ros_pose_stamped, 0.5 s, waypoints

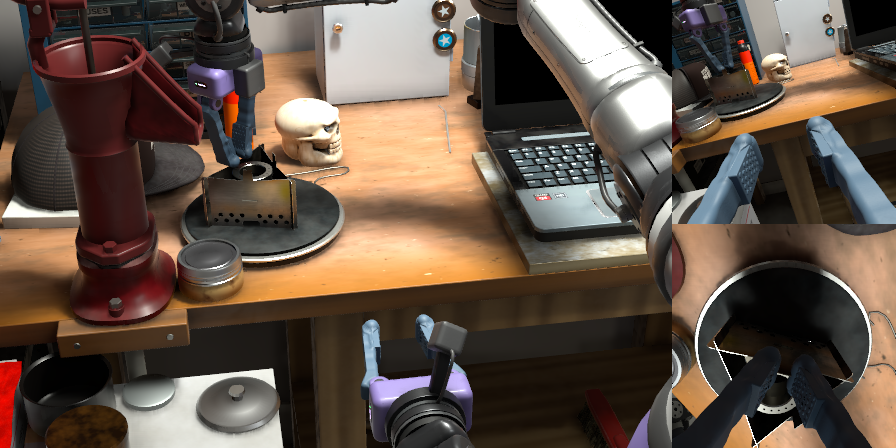R 437 -639 103, -1 -3 -100, -67 -74 3, 8. L 298 -290 63, 0 -100 0, -100 0 0, 35. Camera 450 561 701, -10 -86 -51, -99 13 -3
right_pose: {position: {x: 0.4368, y: -0.6395, z: 0.1028}, orientation: {x: 0.934, y: -0.358, z: -0.001, w: 0.015}}
right_gripper: {position: 0.0081}
left_pose: {position: {x: 0.2981, y: -0.2896, z: 0.0635}, orientation: {x: 0.501, y: -0.499, z: 0.499, w: 0.500}}
left_gripper: {position: 0.0350}

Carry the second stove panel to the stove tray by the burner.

right_pose: {position: {x: 0.4366, y: -0.6396, z: 0.1008}, orientation: {x: 0.934, y: -0.358, z: -0.002, w: 0.016}}
right_gripper: {position: 0.0231}
left_pose: {position: {x: 0.2972, y: -0.2906, z: 0.0629}, orientation: {x: 0.501, y: -0.499, z: 0.499, w: 0.500}}
